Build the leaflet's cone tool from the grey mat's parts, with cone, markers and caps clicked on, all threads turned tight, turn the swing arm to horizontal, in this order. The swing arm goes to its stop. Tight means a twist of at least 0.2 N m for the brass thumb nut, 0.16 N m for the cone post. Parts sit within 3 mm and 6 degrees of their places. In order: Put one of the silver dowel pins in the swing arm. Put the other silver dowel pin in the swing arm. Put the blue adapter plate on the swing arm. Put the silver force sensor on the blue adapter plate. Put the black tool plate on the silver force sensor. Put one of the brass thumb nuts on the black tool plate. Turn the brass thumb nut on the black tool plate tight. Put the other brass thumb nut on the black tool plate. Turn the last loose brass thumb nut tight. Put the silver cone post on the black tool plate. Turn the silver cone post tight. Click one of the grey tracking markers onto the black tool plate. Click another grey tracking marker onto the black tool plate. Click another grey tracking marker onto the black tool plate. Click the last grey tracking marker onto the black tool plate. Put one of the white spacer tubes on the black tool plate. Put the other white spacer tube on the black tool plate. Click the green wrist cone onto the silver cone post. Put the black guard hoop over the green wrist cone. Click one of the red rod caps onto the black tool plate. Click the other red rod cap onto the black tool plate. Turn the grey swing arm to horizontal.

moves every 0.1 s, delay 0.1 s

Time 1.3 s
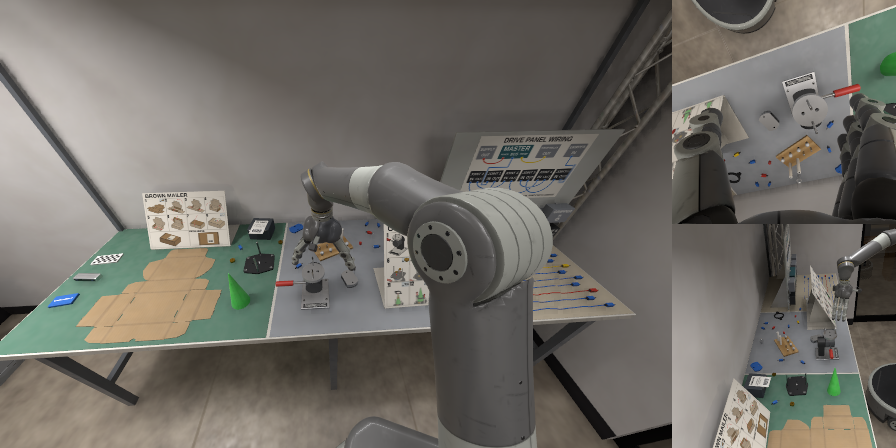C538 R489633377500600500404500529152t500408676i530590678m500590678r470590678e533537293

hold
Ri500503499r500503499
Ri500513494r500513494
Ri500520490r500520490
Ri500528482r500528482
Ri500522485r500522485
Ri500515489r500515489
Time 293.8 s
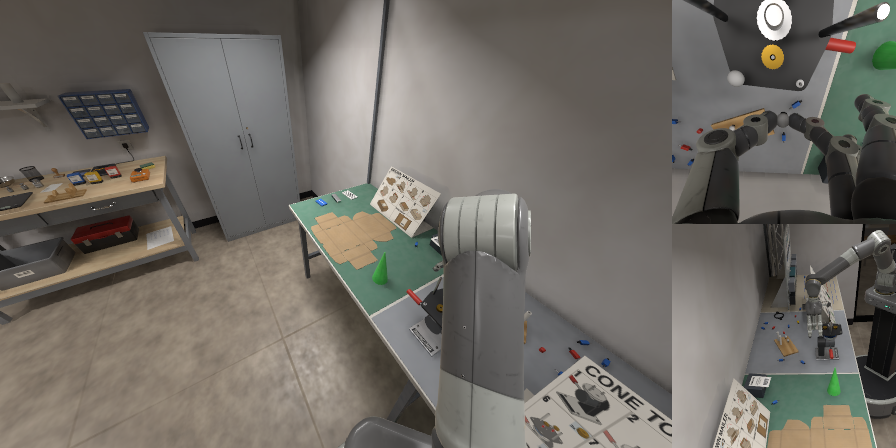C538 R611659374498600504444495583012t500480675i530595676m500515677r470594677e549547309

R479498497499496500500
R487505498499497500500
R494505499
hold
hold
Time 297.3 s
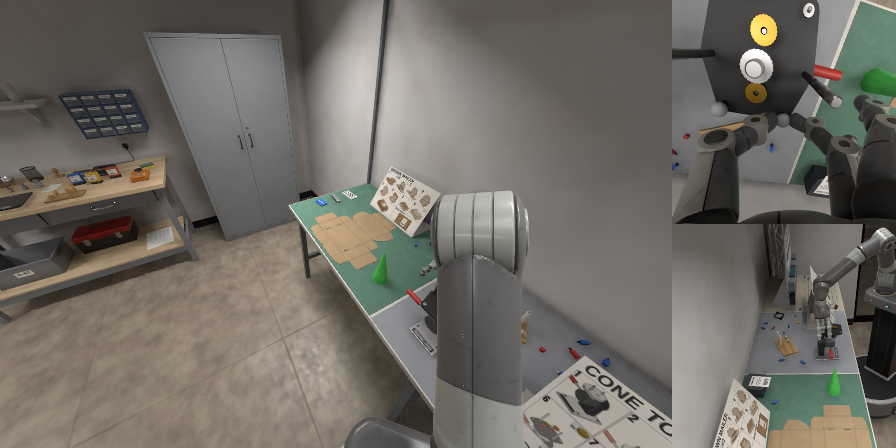C538 R601664373497600504438496578013t500480675i530594676m500516678r470594677e545546307

Rt500497500m500503500
Rt500497500
Ri500502499m500503500r500502499
Rt500498500
R502500500t500497500i500505498m500504500r500505497
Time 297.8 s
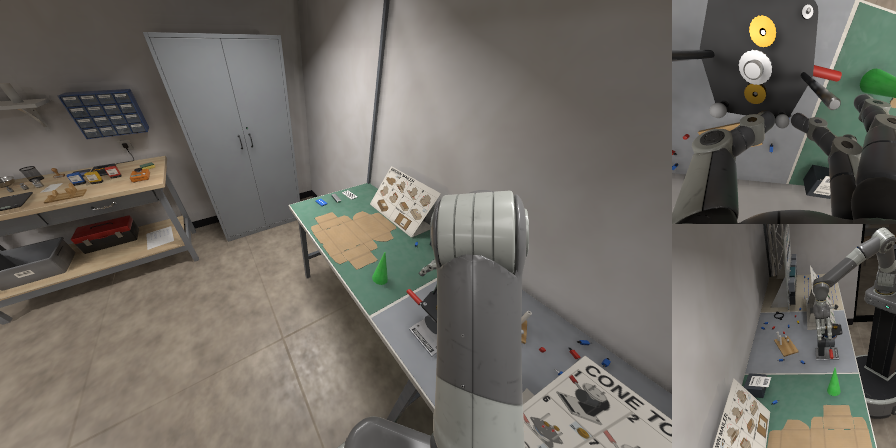C538 R601664373497600504438495578021t500476675i530595676m500520678r470595676e545546307

R507499503500501500500t500499500i500514492r500516491
R514500506t500499500i500517491m500503500r500517490e504508509
R521505508500502500500i500516490r500516490
R527511511500503500500i500513491r500513491
R534516513500503500500t500499500i500512491m500501500r500510493
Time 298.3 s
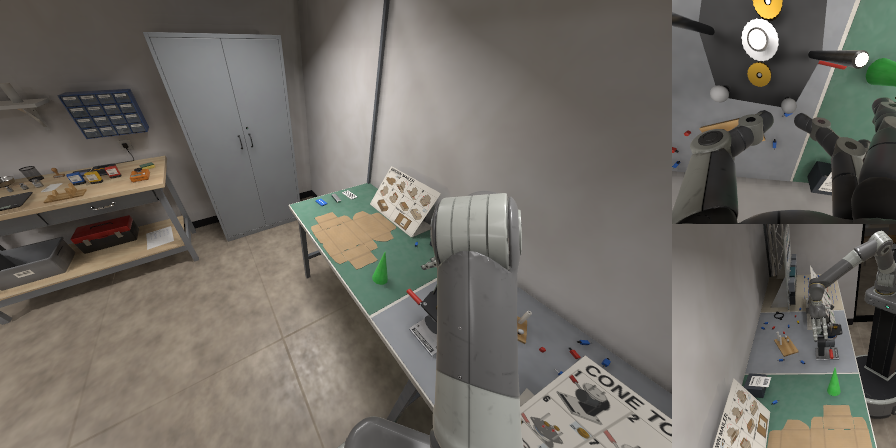C538 R608665376497600503440496580026t500474675i530613666m500524678r470613665e547549311

R540519515500503500500r500508494
R544520515500504500500i500506495r500505496
R546521514501505500500r500503497
R547523511501505499500r500502498e531533518
R548524508501506499500e531535515
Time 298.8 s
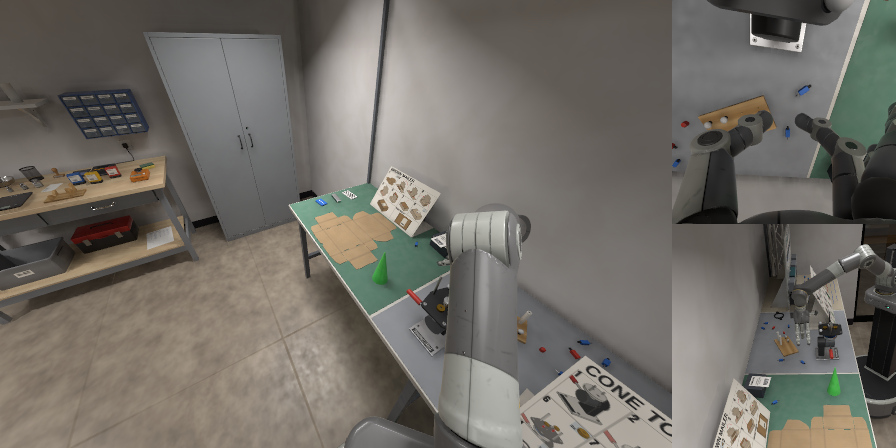C538 R631676384497600503446496584028t500473675i530624657m500524678r470623658e563564323

R547525504501506499500e533534510
R546527497501506500500e534532505
R543528488502507500500e531526501
R540529481502507499500
R534527473501507499500
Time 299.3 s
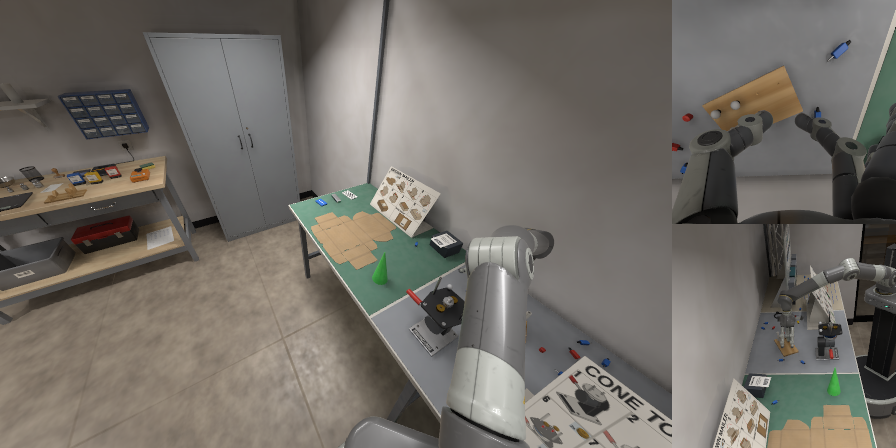C538 R656691382497600503457496590028t500473675i530624657m500525678r470624657e581583327

R528524469501507499500
R522520468501506499500
R517516471500505499500
R510515480500503499500
R505515488500502499500
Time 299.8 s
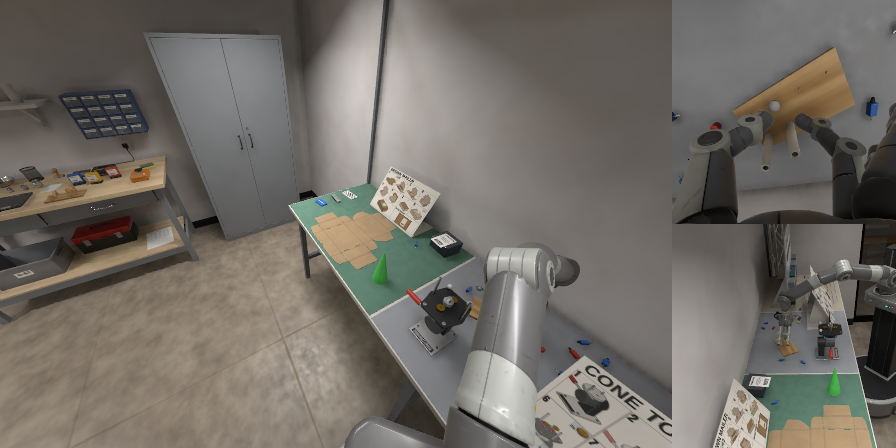C538 R669703366498600504467496594028t500473675i530624657m500525678r470624657e591588324

R502510495
R501503499500500500500
R500500500
hold
hold
hold
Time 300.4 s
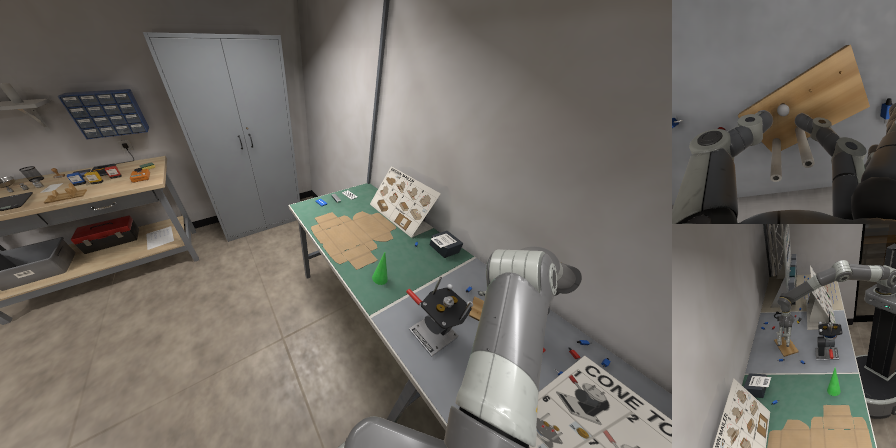C538 R670706364499600504468496595028t500473675i530624657m500525678r470624657e593589324

R500505500
R499511500
R500513500e500509503
R501512500e500509503
R500510500
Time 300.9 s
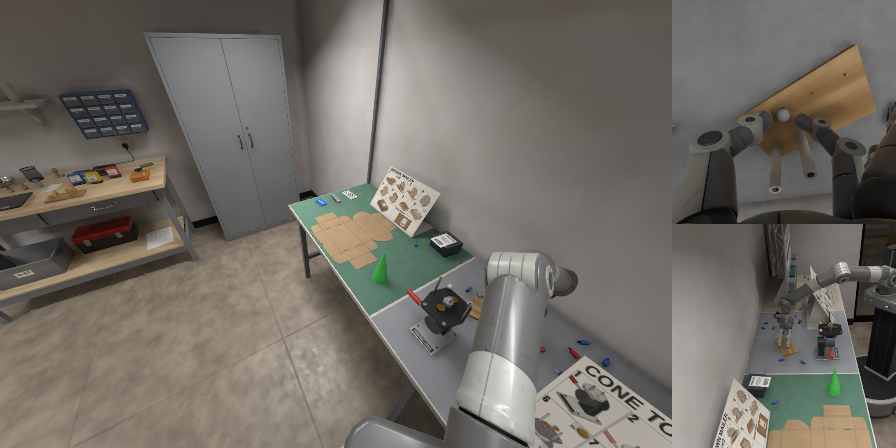C538 R670710364499600504468496595028t500473675i530624657m500525678r470624657e593592325

R500507500
R500504500
hold
hold
Rt500503500m500496500
Rt500504500m500495500
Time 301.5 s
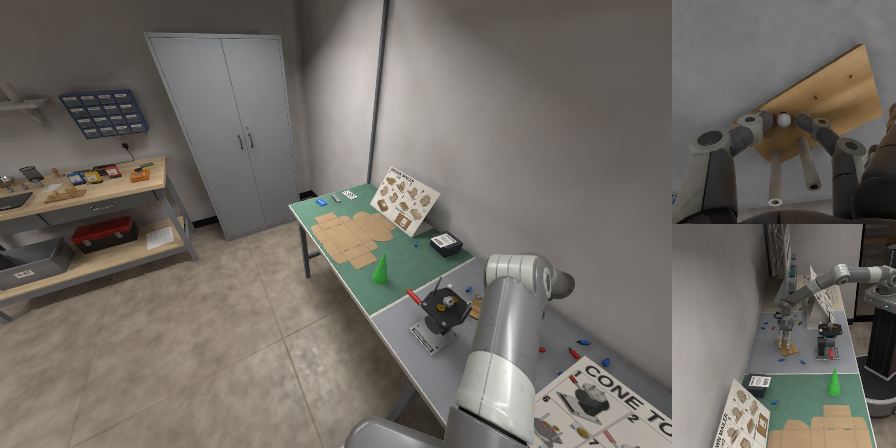C538 R670713364499600504468496595028t500473675i530624657m500524678r470624657e593594325

hold
Rt500504500m500495500
Rt500504500m500495500
Rm500495500
Rt500499501m500499500
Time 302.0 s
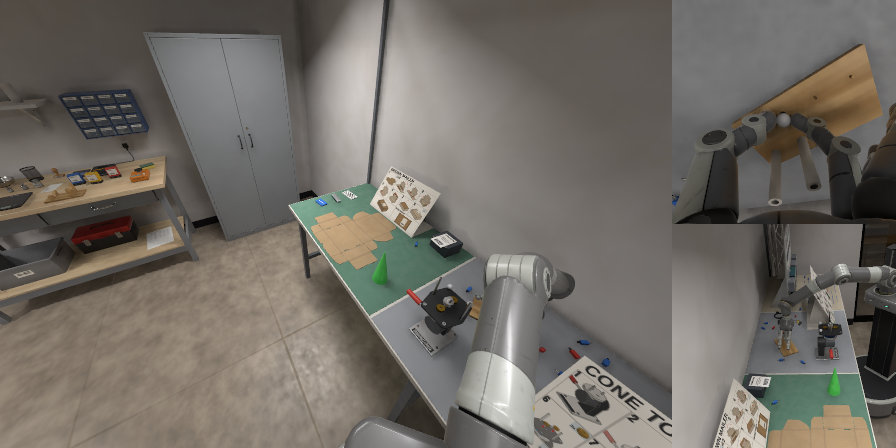C538 R670713364499600504468496595017t500478675i530624657m500518678r470624657e593594325

Rt500507498i500497503m500487495r500497502
Rt500516493i500494505m500474487r500494505
Rt500523489i500493506m500466481r500492506
Ri500492506m500468483r500492506
Rt500523490i500492506r500492506
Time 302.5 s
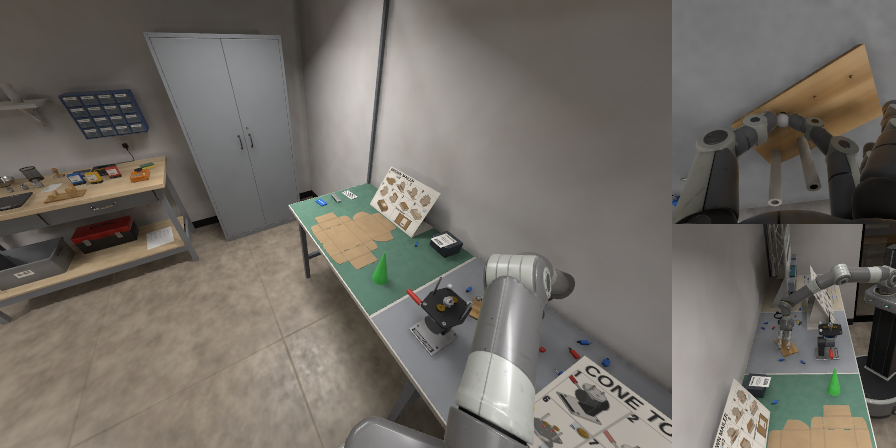C538 R670713364499600504468496595012t500480675i530620661m500515677r470619661e593594325

Ri500492506r500492505
Rt500522490i500492505r500492505
Ri500492505r500492505
R500499500i500492505r500493504
R500496500i500492505r500493504
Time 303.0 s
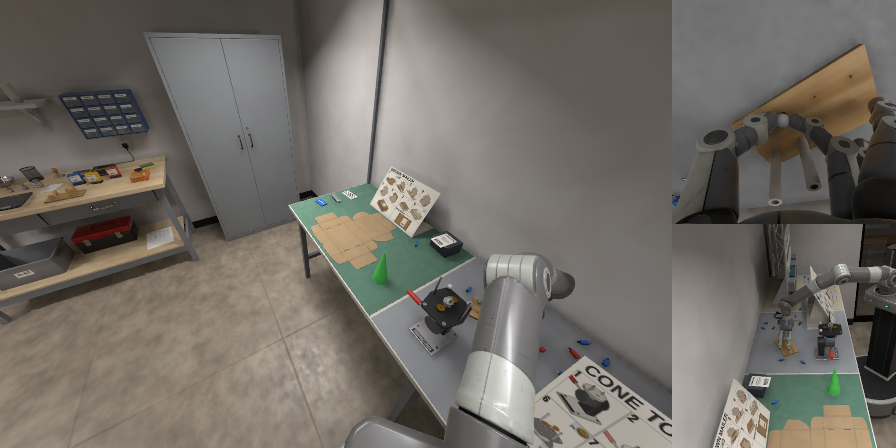C538 R670713364499600504468496595012t500480675i530607670m500515677r470606670e593594325

R500493500i500492504r500493504
R500491500i500493503
R499489500i500495502r500495503
R498483499i500496502r500495503
R496476498
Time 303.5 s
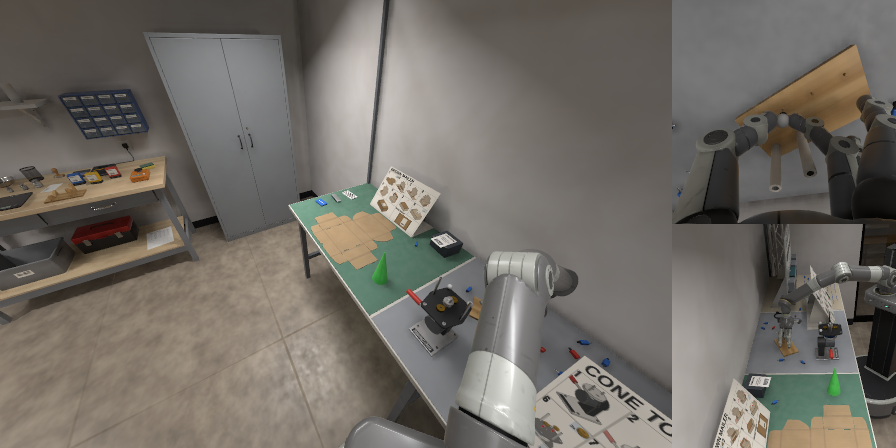C538 R669709364499600504468496595012t500480675i530597675m500515677r470598675e593591325

R491468497500499500500
R484463495500498500500e480469496
R477458492500497500500
R471455490499496501500
R467455488499496501500
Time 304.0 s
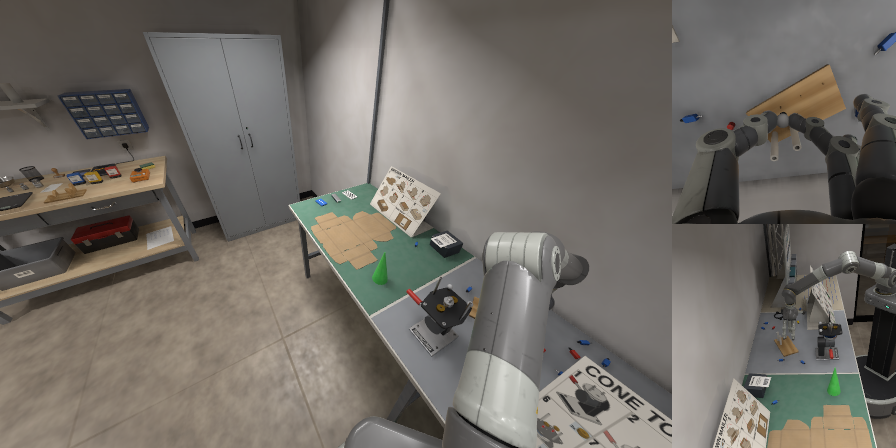C538 R661689361499600505464495593012t500480675i530594676m500515677r470594677e584575322

R466456487499496501500
R464456487499495501500e467462481
R463457486499495501500
R462458486499495501500
R462459486498495501500
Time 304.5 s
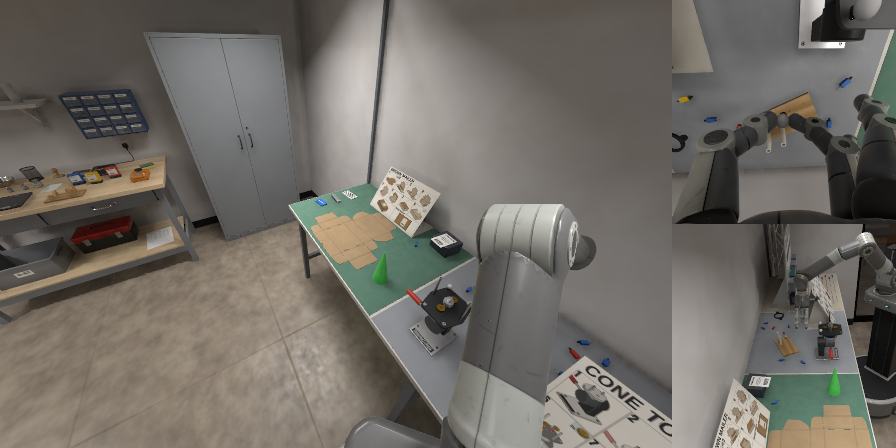C538 R641665354499600505456495590012t500480675i530594676m500515677r470594677e567552311

R462460486498495501500
R461461487499495500500
R458462486499494501500
R456465484499494501500
R454472484499494501500
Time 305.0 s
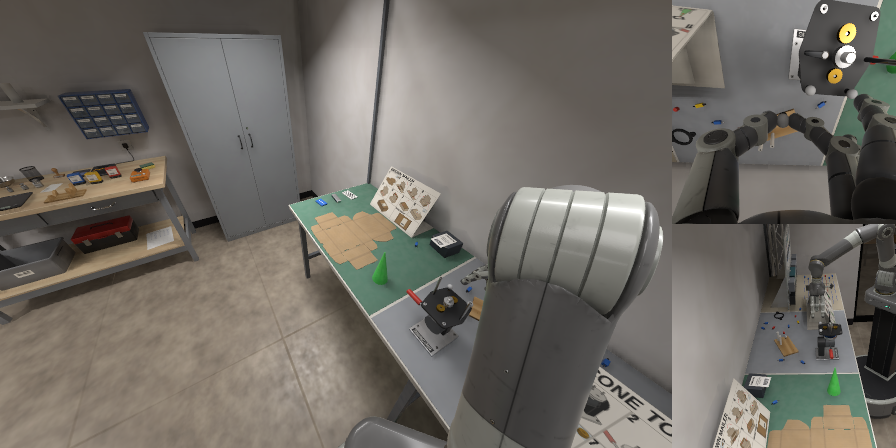C538 R619643346498600505447495585012t500480675i530594677m500515677r470594677e552534289

R451479484498494501500
R451491487498494501500
R454503490499495500500
R461517496499497500500
R468528500499498501500
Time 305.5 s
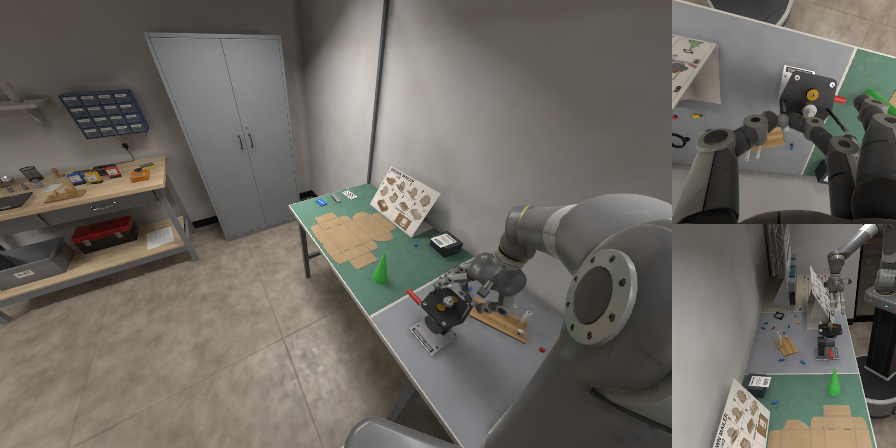C538 R593638340498600504438496579012t500480675i530594677m500515677r470594677e547526263

R478535504
R486536505e489505525
R493530503
R497523501
R500513500
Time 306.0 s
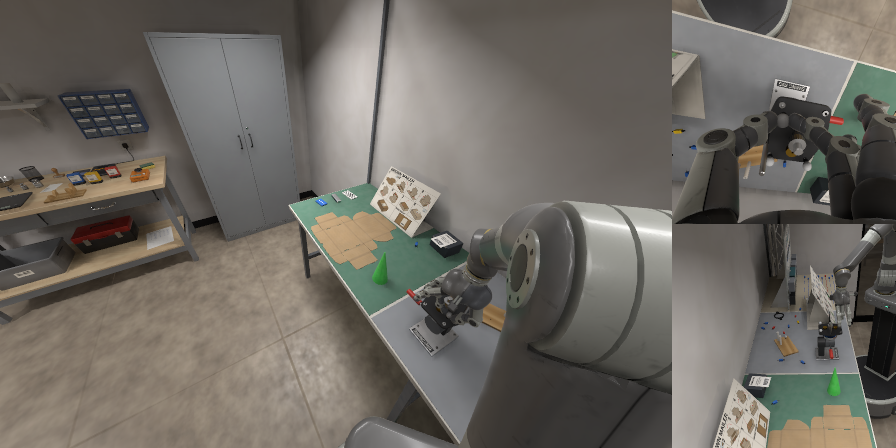C538 R584656341498600503437496578012t500480675i530594677m500515677r470594677e543527272

hold
Rt500523490m500469485
hold
R500500500
R501504500
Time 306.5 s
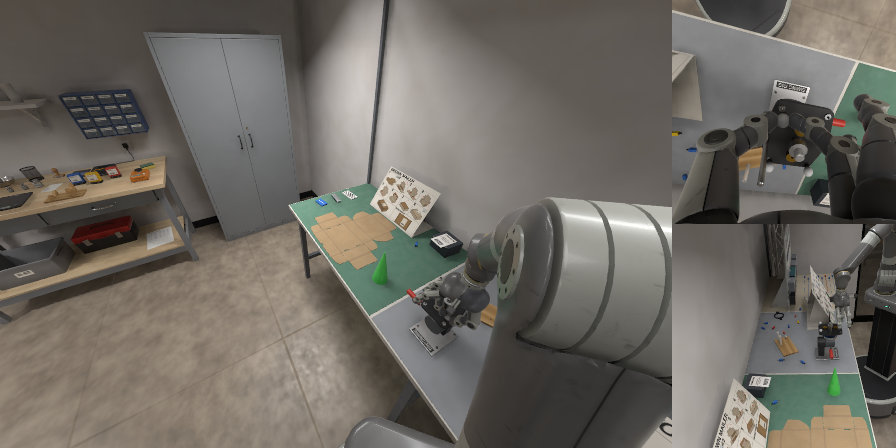C538 R584658341497600503438496578012t500481675i530594677m500515677r470594677e543528274

R501508499
R500509500
R500508500
R500506499
R500504500
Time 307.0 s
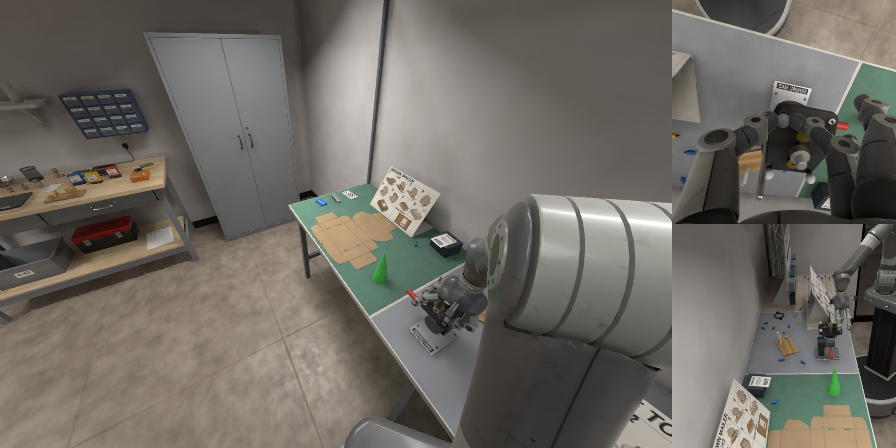C538 R585662341497600503437496578012t500481675i530594677m500515677r470594677e542529277

R500503500
R500503500
R500505500
R500507501
R499508501
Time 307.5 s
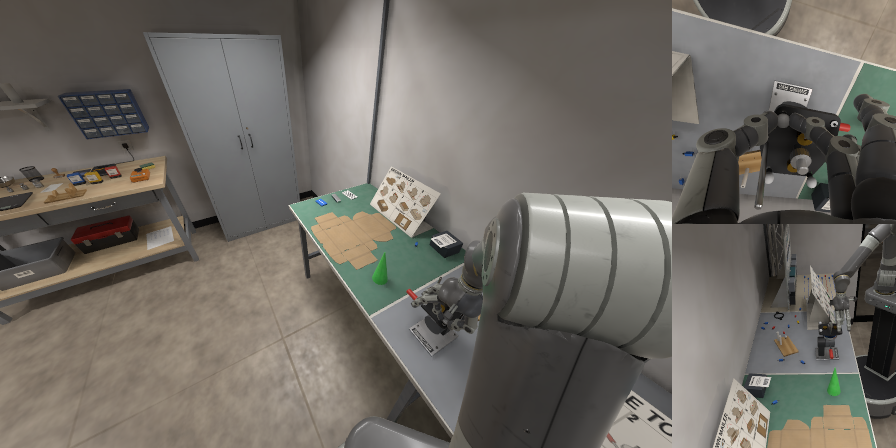C538 R585664341497600503438496578012t500481675i530594677m500515677r470594677e542530279

R499509501
R499510501t500521491m500467483
R499510501
R499510501
R499509501
R499505501
R499501501
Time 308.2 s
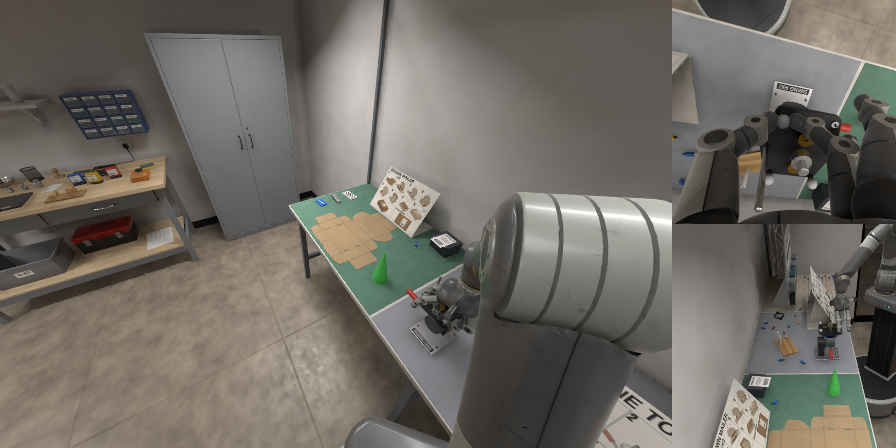C538 R585664342498600503438496578012t500481675i530594677m500515677r470594677e542530280

R499499500
R499497500
R499496500
R500496500
R500496500
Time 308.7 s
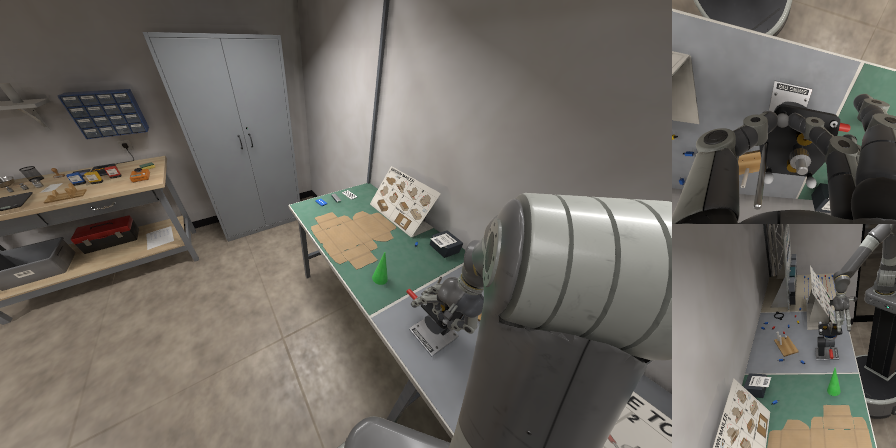C538 R584663341497600503438496578012t500480675i530594677m500515677r470594677e542530278

Rt500523490m500467482
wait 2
R500498500
R500500500t500518493m500474488
Rt500506498m500491497
Rt500499500m500501500
Rt500498500m500502500
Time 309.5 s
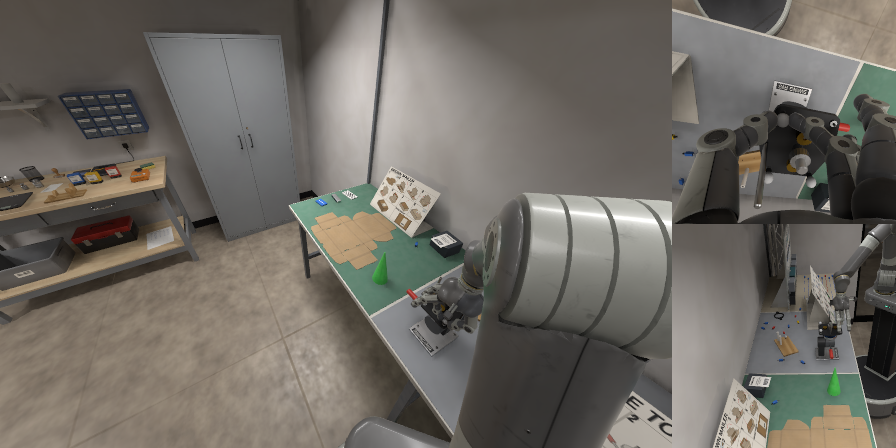C538 R584663341497600503437496578013t500480676i530594677m500516678r470594677e542530279

Rt500497500m500502499
Rt500496500m500503499
hold
Ri500504498m500504500r500504498
R500499499t500498500i500516491m500504500r500516491
R502490497i500520489m500504501r500519489
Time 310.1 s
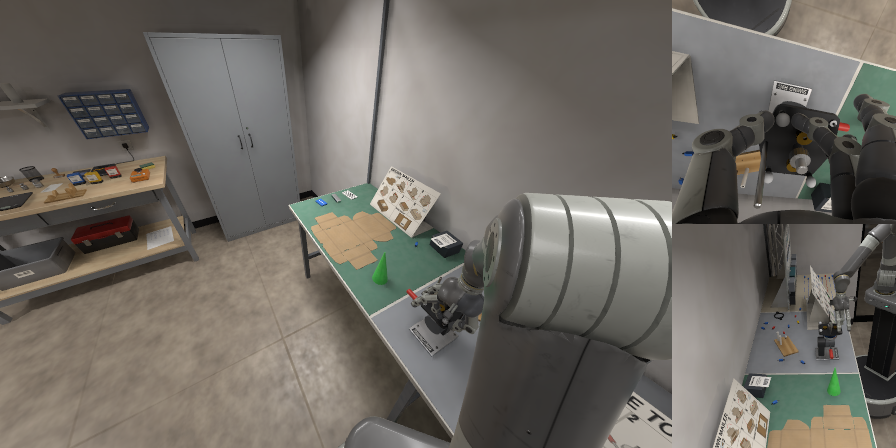C538 R584663341497600503437496578022t500475676i530595676m500520677r470595676e542530279

R505480493i500520488r500519488
R512473487500499500500i500516489r500515490
R520470482500498500500i500510492m500501500r500511491
R529470480500497500500i500506495r500507494
R538471481499497500500r500504496
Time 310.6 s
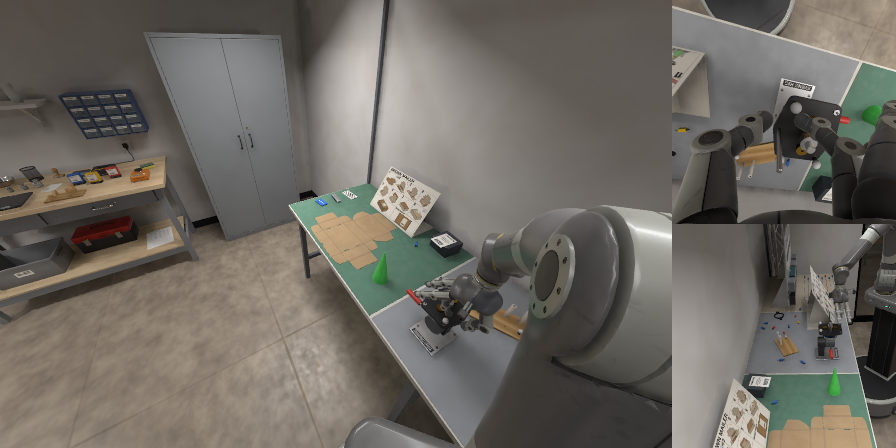C538 R590652336497600504436495577027t500474676i530621660m500524678r470620661e546526267

R544477490499497500500
R548487500499498500500i500501499
R551499511498498500500i500501499e503513552
R553509517499497500500r500501500e509520562
R552517521500496500500
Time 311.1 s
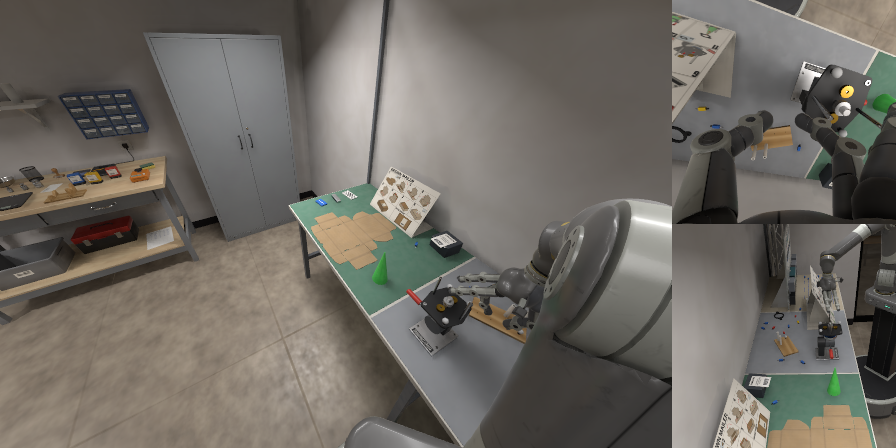C538 R614642333496600503432495573028t500474676i530624658m500525678r470624657e549528274

R549523521500496499500
R547528520501497499500
R544531520501496499500
R543533519501495499500
R543535517501495499500
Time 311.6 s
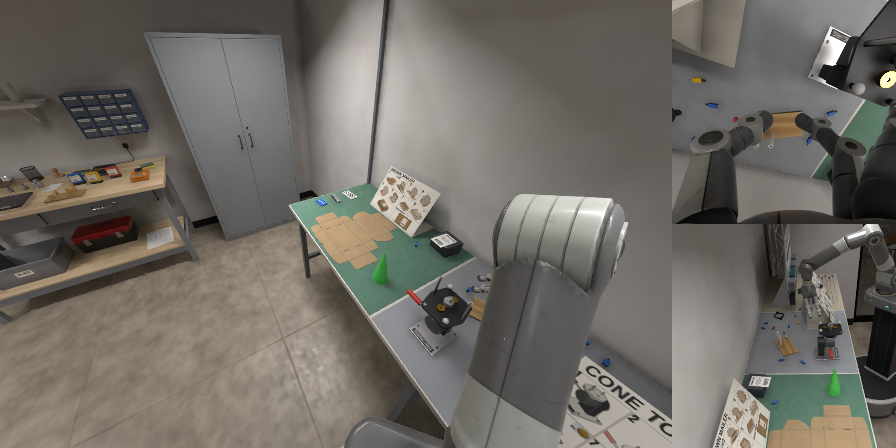C538 R640656343495600501427496568028t500474676i530625657m500525678r470625657e564544301

R542537514502495498500e534535524
R540539513502494498500
R538541513501494499500
R537542512501494499500
R535543511502495498500
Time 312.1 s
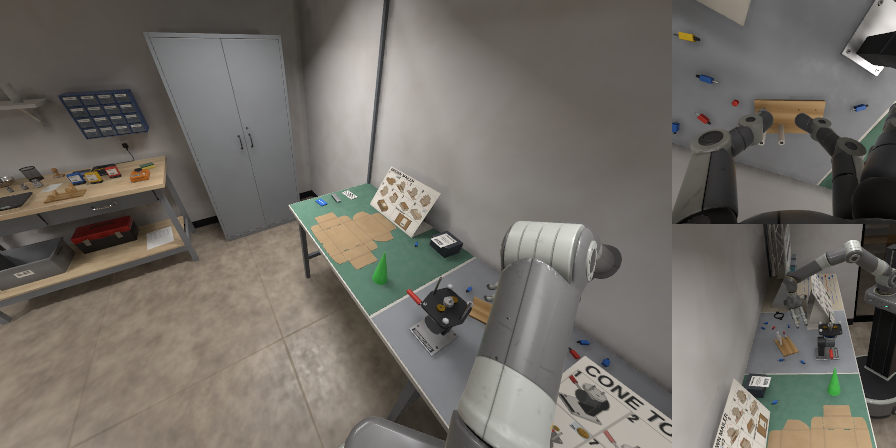C538 R663677351495600501420495560028t500474676i530625657m500525678r470625657e585565314

R531542510502495498500
R525540508502496499500e523538505
R518537506501497499500
R510530504
R505522503
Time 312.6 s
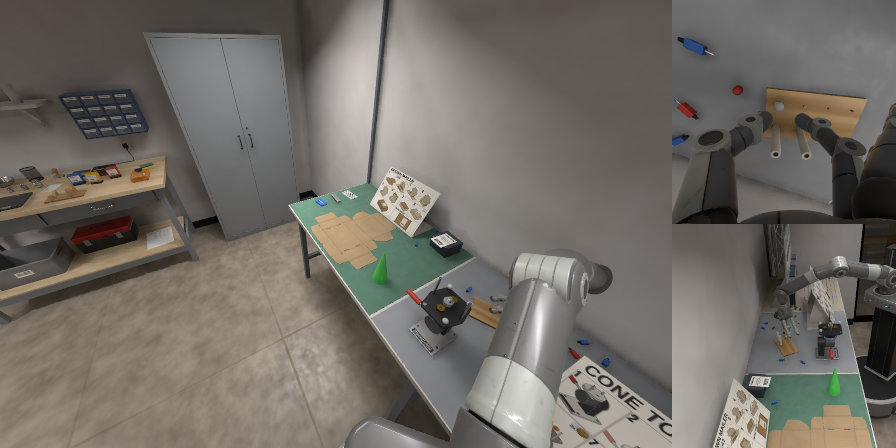C538 R678700356495600501415495553028t500474676i530625657m500525678r470625657e600588318

R502512502
R500503501501500499500
hold
hold
hold
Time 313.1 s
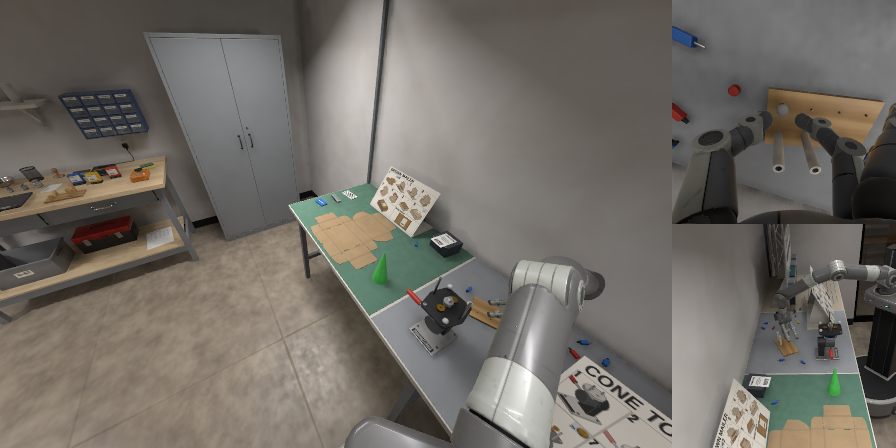C538 R680706357496600502415495552028t500474676i530625657m500525678r470625657e602592318

hold
R501506500
R501512500
R501515500
R500513500
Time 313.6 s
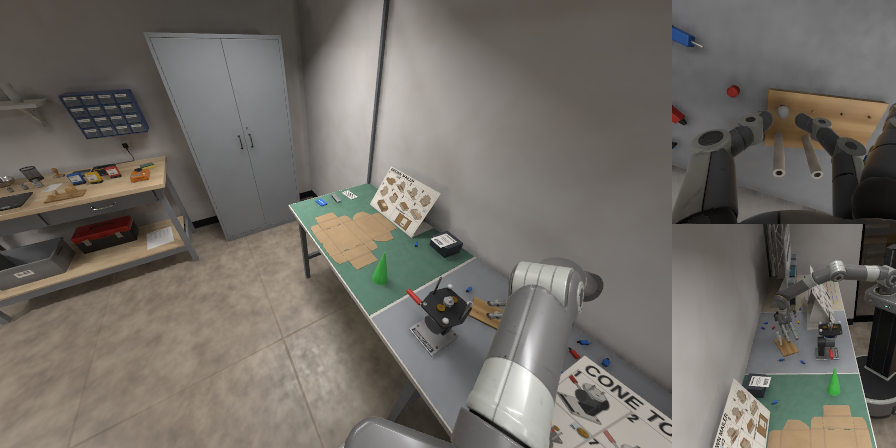C538 R680708357496600502415496552028t500474676i530625657m500525678r470625657e603594318

R499510500
R500508500
hold
hold
hold
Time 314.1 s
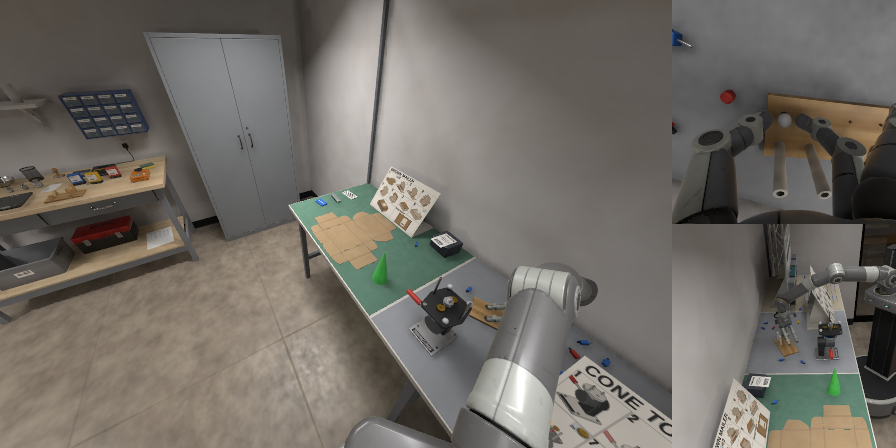C538 R680714356496600502415496552028t500474676i530625657m500525678r470625657e604597318

Rt500505500m500495500
hold
Rm500495500
Rt500505500m500495500
Rt500505500m500495500
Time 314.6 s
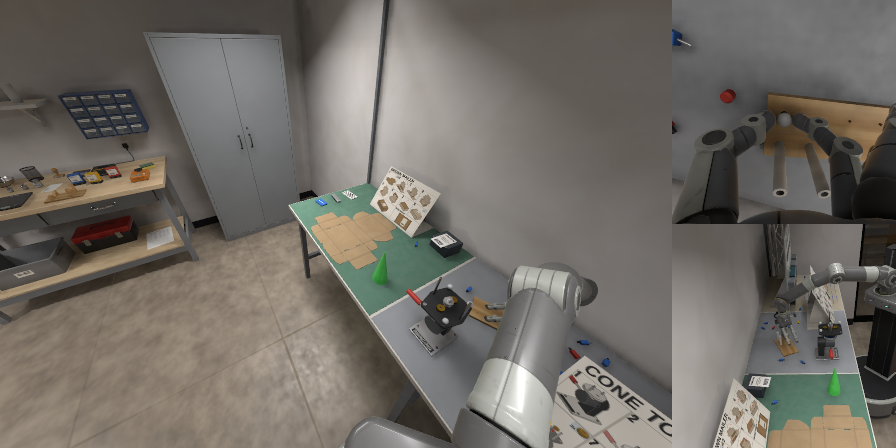C538 R680714357496600502415496552019t500478676i530625657m500520678r470625657e604597318

Rm500495500
Rt500507497i500498502m500487495r500498501
Rt500515493i500494505m500474488r500495504
Rt500522489i500493506m500465480r500493506
Ri500492506m500466482r500492506
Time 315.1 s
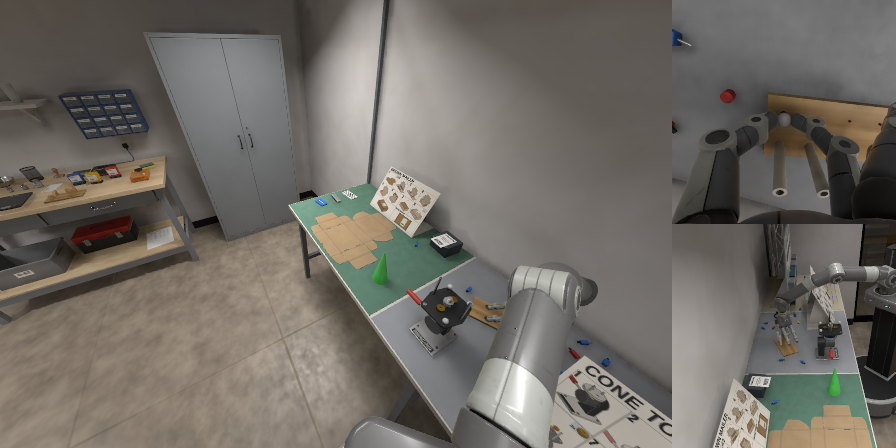C538 R680714357496600502415496552013t500481676i530623659m500517678r470622659e604597318

Rt500522490i500492506m500465482r500492506
Rt500522490i500492506r500492506
Ri500492505r500492505
Ri500492505r500492505
Ri500492505r500492505
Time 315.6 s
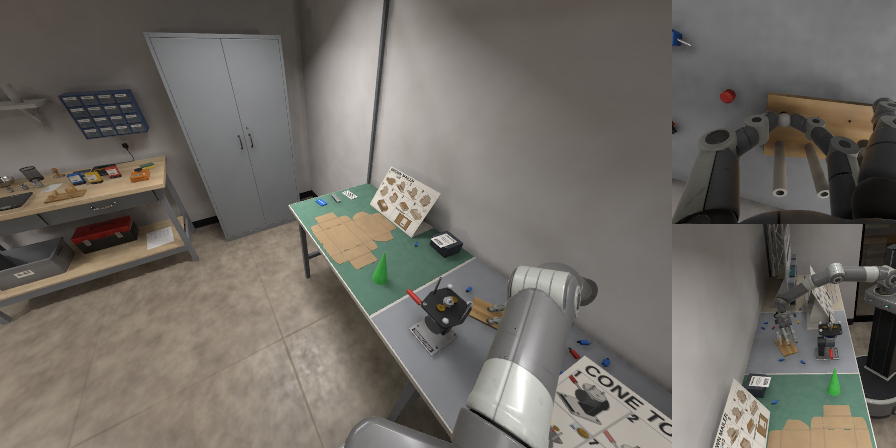C538 R680714357496600502415496552012t500481675i530611668m500517678r470611668e604597318

R500498500i500492505r500492505
R500495500i500492504r500492505
R500492500r500493504
R500490500
R498487500i500496502
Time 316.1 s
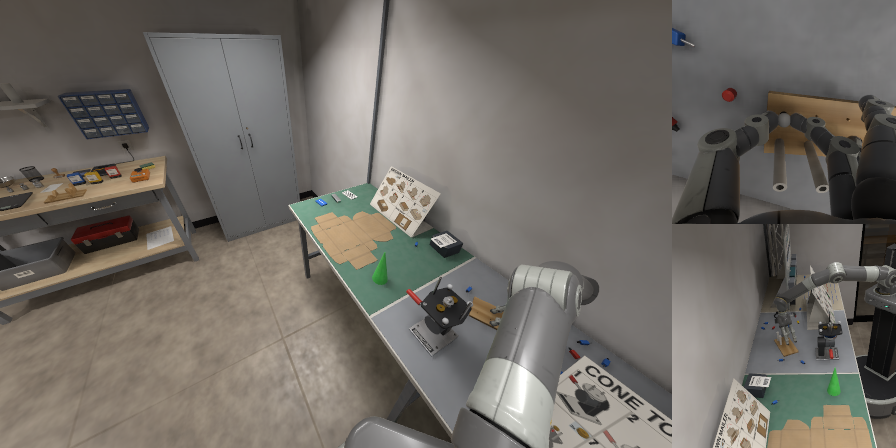C538 R680712357496600502415496552012t500481675i530599675m500517678r470599675e604596318

R497482500
R492474501500502500500
R486468502500504500500e482475503
R478465502500505500500
R470462503499506501500
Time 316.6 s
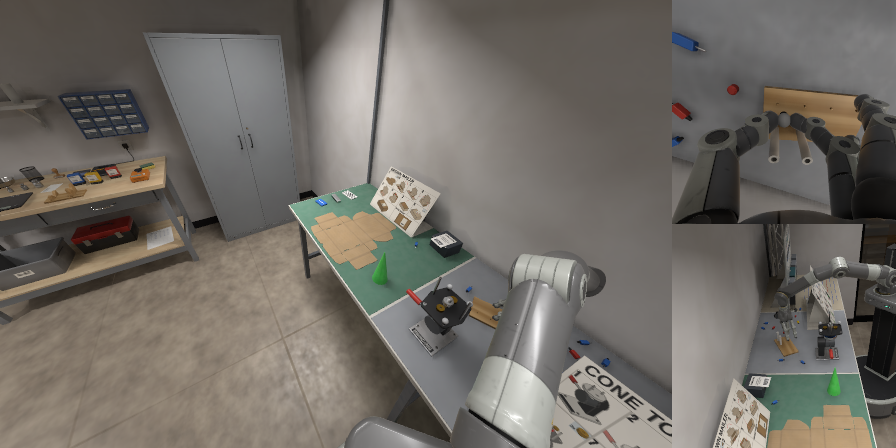C538 R676700357497600503416496555012t500481675i530595677m500517678r470597676e599586318

R465460503499508501500
R463461503499509500500
R461462504499509501500e462468497
R460462504499509501500
R459463503499509501500
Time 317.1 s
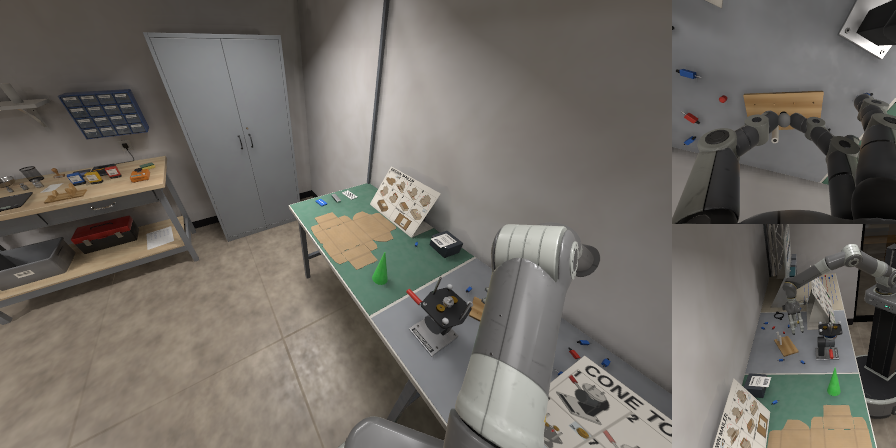C538 R658678359497600503425496567012t500481675i530595677m500517678r470597676e580566317

R459464503499509501500
R458465503499509501500
R458465503499509501500e464477486
R457466503499509501500
R456468503499510501500
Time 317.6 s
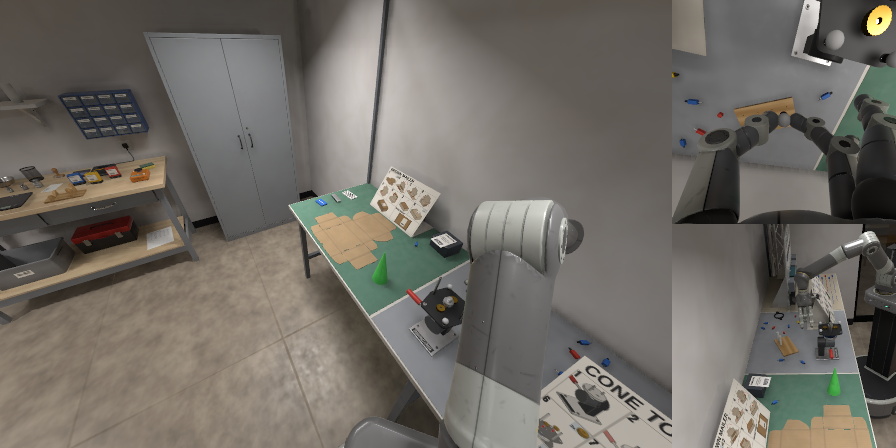C538 R635658361497600504438495578012t500481675i530595677m500517678r470597676e560550310

R455470500499510501500
R453472497499509501500
R451476494499508501500e471481472
R450480491499508500500
R449488490499507500500
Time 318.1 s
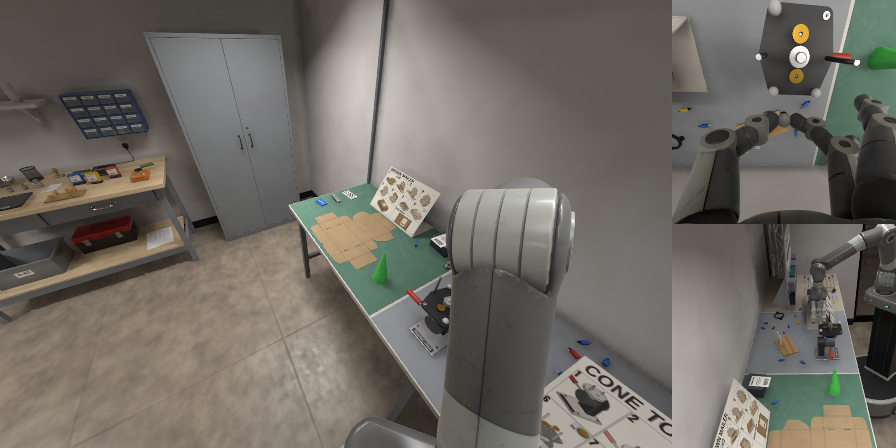C538 R609643360498600505453495588012t500481675i530595677m500517678r470597676e543537295

R450497489499507501500
R454508493499506501500
R459519499499505500500
R467527504499504500500e484504506
R476530506499503500500
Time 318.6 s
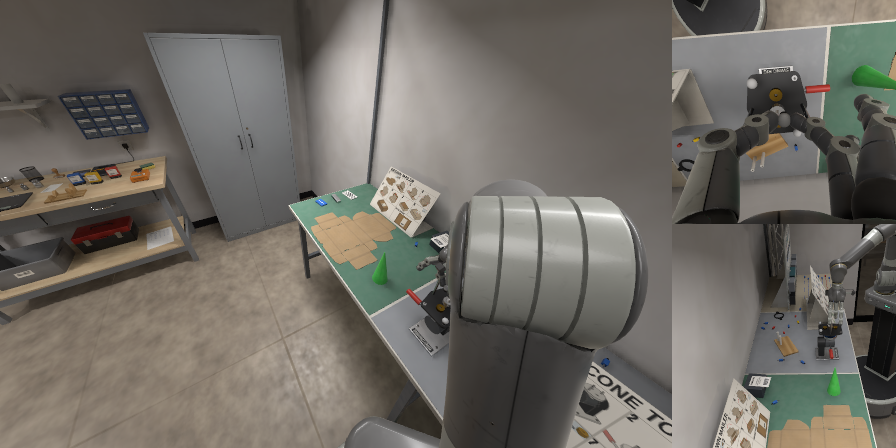C538 R583644357499600505464495593012t500481675i530595677m500517678r470597676e534531281

R485529505500503501500
R492525503
R498516501
R500507500
R500501500
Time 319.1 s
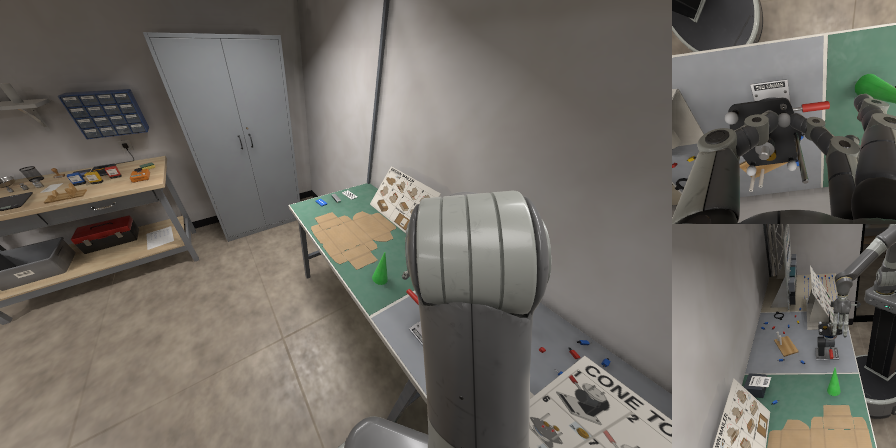C538 R575658359498600504468496595012t500481675i530595677m500517678r470597676e529535288

hold
hold
R500504500
R499508499
R500509499500500499500
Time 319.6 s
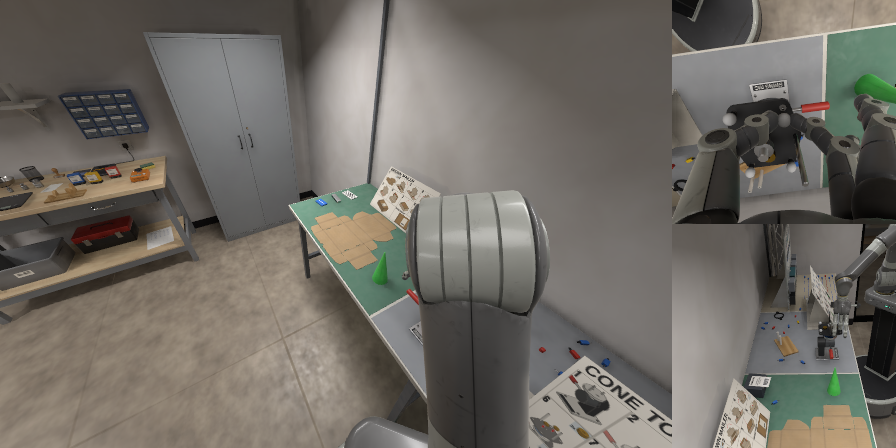C538 R575659359498600504468495595012t500481675i530595677m500517678r470597676e529535289

R500507500
R500506500
R500504500
R500503500
R500503500
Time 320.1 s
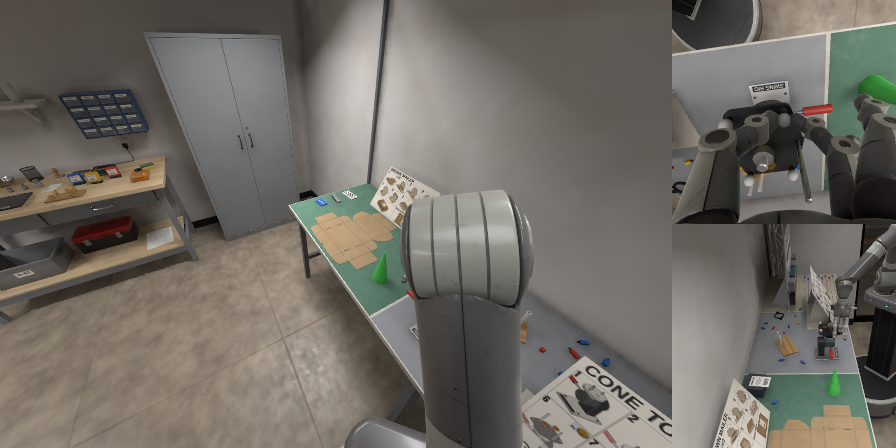C538 R575663359499600504468496595012t500481675i530595677m500517678r470597676e529536291

R500505500
R500507500
R500508500
R500510500
R500510500
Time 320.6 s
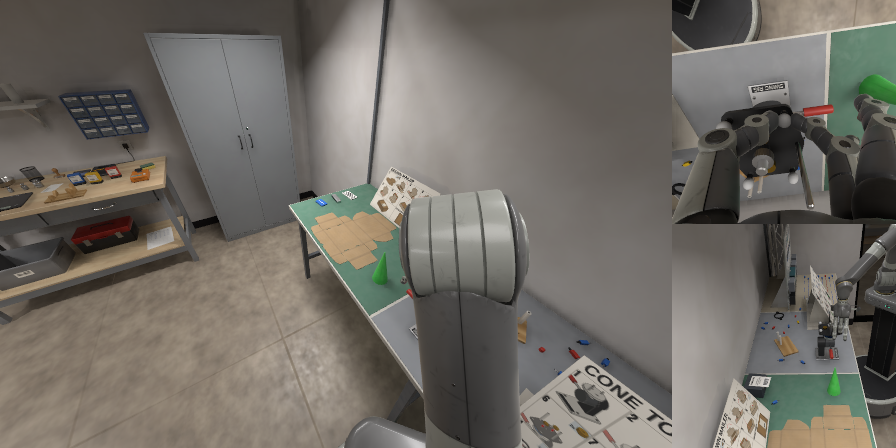C538 R575664359499600505468495595012t500482675i530595677m500517678r470597676e529537292

R500510501
R500510501
hold
R500506500
R500502500e497502501
R500499500
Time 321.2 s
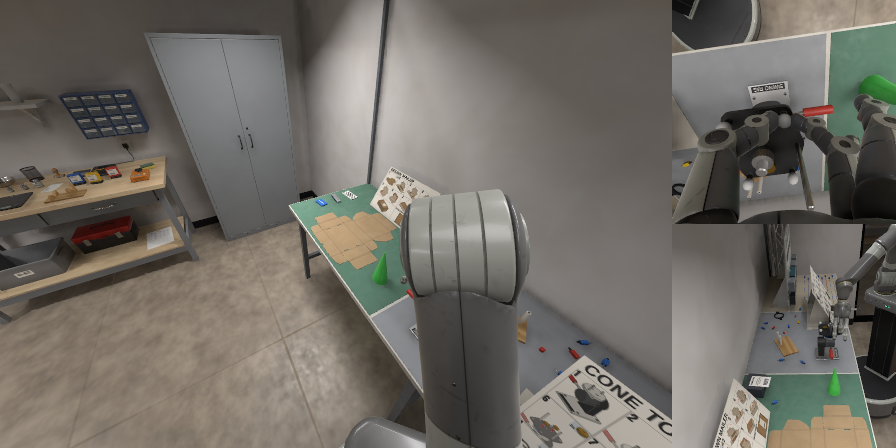C538 R575664359499600505468495595012t500482675i530595677m500517677r470597676e529537292

R500497500
R500496500
R500496500
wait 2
R500498500t500522490m500468483
R500500500t500516493m500476488
Rt500506498m500491497
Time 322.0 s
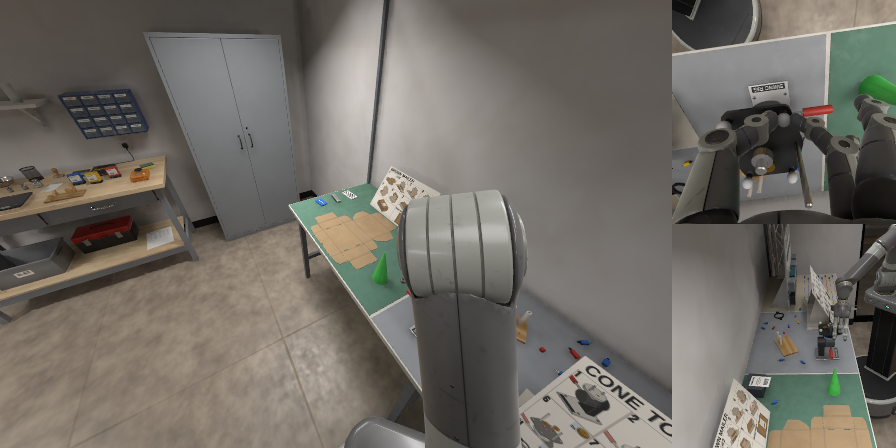C538 R575664359499600504468496595012t500481675i530595677m500516678r470597676e528537291

Rt500499500m500501500
Rt500498500m500502500
Rt500497500m500503500
Rt500496500m500503500
hold
Rt500498500i500505497m500503500r500505497
Ri500517491r500515491
Ri500519489r500520487
